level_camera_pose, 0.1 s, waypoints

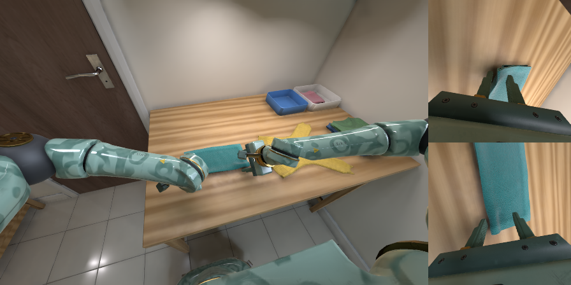R 115 477 317, -35 84 41, -22 -50 83, 56. L -84 480 270, -12 86 49, -22 -50 84, 30. Base. Head -14 49. Camera 508, 0 75 66, 100 0 0
R529619329465584541478450583056 L479620318488586549478450584030 B500500500 E500500

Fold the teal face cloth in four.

R529620329465585540478451584059 L479620318488586549478450583030 E496500
